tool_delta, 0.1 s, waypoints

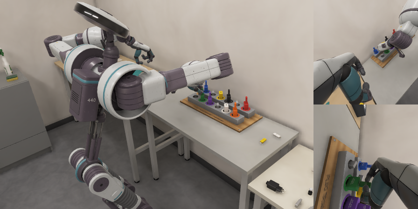R 239 882 1682, 76 64 -10, 16 -4 99, 4, tips 25 39 133, 27 72 136, 9 55 81. L -143 682 1768, 0 100 1, -92 0 -38, 15, tips 24 -33 133, 26 -82 135, 9 -55 92. Base. Camera 1008, -5 50 87, 100 9 0

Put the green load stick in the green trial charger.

R500500500500500501498t501500500i500499500m500501500 L500500500500500500501t500500500i500500500m500500500 B500500500
